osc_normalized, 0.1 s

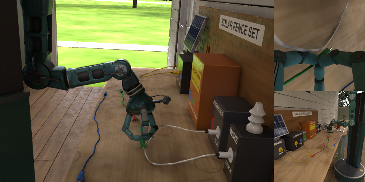R 196 -310 29, -42 -45 -79, -90 30 31, 5, tips 0 -11 136, 7 4 133, -12 7 136. Base. Camera -493 -763 469, 77 55 -32, 59 -81 5

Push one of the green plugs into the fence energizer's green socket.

[-0.001, -0.001, 0.038, 0.000, 0.000, 0.000, 1.00, 0.000, 0.007, 0.001, 0.000, 0.000, 0.000, 0.007, 0.000, 0.002, 0.000, 0.000, 0.000]
